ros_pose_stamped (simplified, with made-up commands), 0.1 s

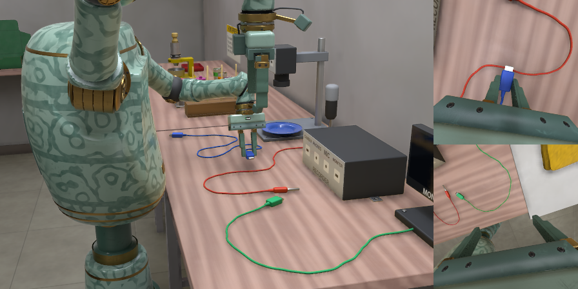R 350 -322 370, 0 0 -100, 0 -100 0, 110. L 404 227 54, 4 -31 -95, -99 -11 -1, 24. Base. Camera 213 -1271 591, 6 95 -32, 100 -7 -2
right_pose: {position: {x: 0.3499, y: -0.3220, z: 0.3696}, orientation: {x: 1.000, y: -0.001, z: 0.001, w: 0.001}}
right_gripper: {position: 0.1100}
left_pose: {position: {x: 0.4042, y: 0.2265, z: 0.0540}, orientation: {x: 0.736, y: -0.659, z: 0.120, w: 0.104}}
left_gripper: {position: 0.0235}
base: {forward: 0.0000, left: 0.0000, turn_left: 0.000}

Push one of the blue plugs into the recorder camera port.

right_pose: {position: {x: 0.3498, y: -0.3219, z: 0.3696}, orientation: {x: 1.000, y: -0.001, z: 0.002, w: 0.001}}
left_pose: {position: {x: 0.4177, y: 0.2244, z: 0.0556}, orientation: {x: 0.788, y: -0.595, z: 0.128, w: 0.093}}
left_gripper: {position: 0.0000}
